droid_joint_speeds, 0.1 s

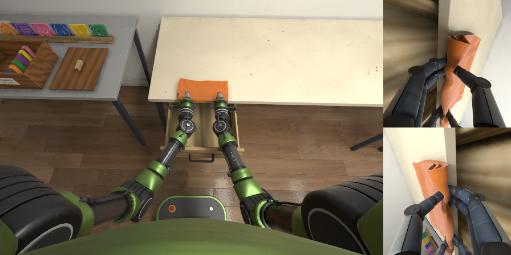R joints -14 -1 85 -112 -17 -67, 653 -138 817, 76 -2 -64, -64 2 -76, 2, tips 0 -13 146, 12 6 147, -12 6 147. L joints -28 5 77 -104 -28 -74, 656 22 818, 77 -2 -64, 64 -2 77, 4, tips 0 14 146, 12 -6 147, -12 -6 147. Torso joints 617. Base. Head 0 63. Camera 96 0 1602, 45 0 -89, 0 -100 0

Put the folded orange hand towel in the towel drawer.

[-0.04, -0.11, 0.15, 0.37, -0.01, -0.36, 1.00, 0.000, 0.000, 0.000, 0.000, 0.000, 0.000, 0.000, 0.000, 0.000, -0.05, -0.09, 0.18, 0.40, -0.01, -0.40, 1.00, 0.000, 0.000, 0.000, 0.000, 0.000, 0.000, 0.000, 0.000, 0.000, 0.000, 0.000, 0.000, 0.00, 0.00, 0.00]
